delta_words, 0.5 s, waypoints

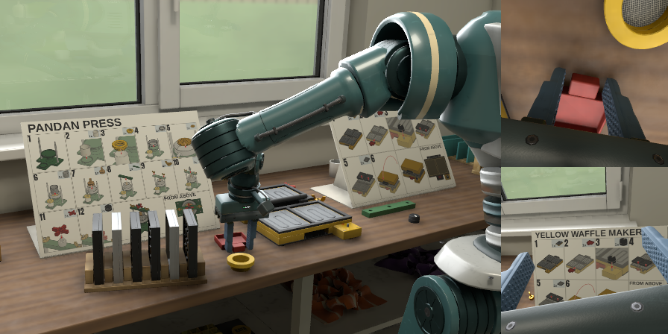R 581 170 1501, -64 7 77, 76 -13 64, 110. L -7 546 1227, -5 99 12, -93 0 -36, 39. Base. Camera 563, 1 29 96, 100 -3 0

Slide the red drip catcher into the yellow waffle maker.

R right 0 L left 1 down 2 tipaway 1 close 20 B500500500
